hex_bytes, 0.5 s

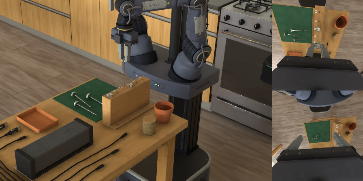R -56 708 1986, 0 100 0, 73 0 -68, 110. L -33 816 1726, 0 100 0, 74 0 -67, 24. Camera 1928, 1 49 87, 100 -2 0

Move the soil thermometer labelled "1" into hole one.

8058007FF800800800000C557F5739800800800FF9
